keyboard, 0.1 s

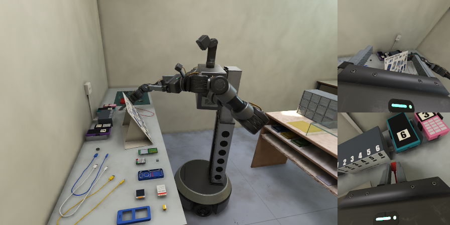R -423 626 1449, -76 64 -11, -8 8 99, 15. L -45 214 825, -86 11 51, 48 -20 85, 110. Base. Camera 696, 1 41 91, 100 -2 0

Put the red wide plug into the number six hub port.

R> a6 f3 s7 i1 q2 x15
